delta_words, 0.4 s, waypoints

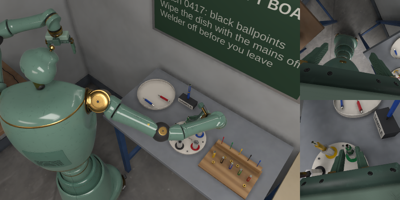R 185 1236 809, -55 69 47, 64 -1 76, 28. L -495 965 1087, 0 100 0, 100 0 0, 110. Base. Camera 2166, -2 79 61, 100 3 0

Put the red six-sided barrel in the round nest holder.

R right 3 up 5 near 2 L right 0 B500500500
